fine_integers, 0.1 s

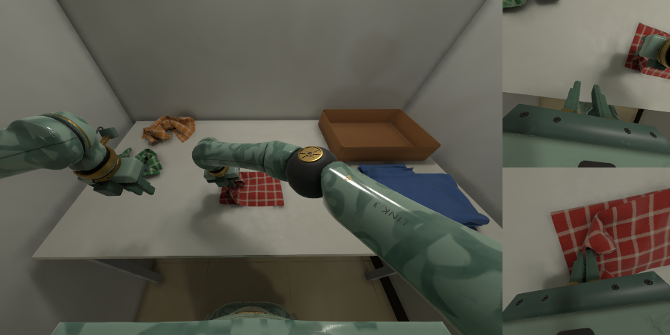R 526 78 26, 17 -20 -97, -2 -98 20, 3. L 397 282 183, 20 -9 -98, -2 -100 9, 22. Base. Head 0 49. Camera 151 0 554, 66 0 -75, 0 -100 0
52624,7794,2589,29315,11,2511,282,39724,28152,18310,30389,-98,3125,2194,0,0,0,-13,8503

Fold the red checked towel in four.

52565,7815,2536,29307,12,2516,1782,39734,28145,18312,30391,-100,3125,2194,-4,-10,-2,-11,8504
